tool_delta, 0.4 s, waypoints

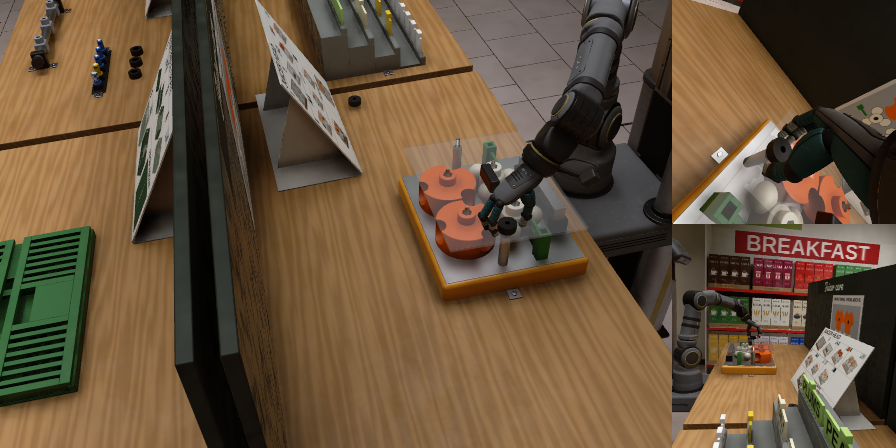R 233 810 864, 2 100 2, -97 2 -26, 39, tips 12 13 105, 18 65 105, 3 65 105. Base. Camera 949, -5 67 74, 100 8 0

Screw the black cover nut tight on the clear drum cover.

R498502498498500390501t500500500i500500500m500500500 B500500500
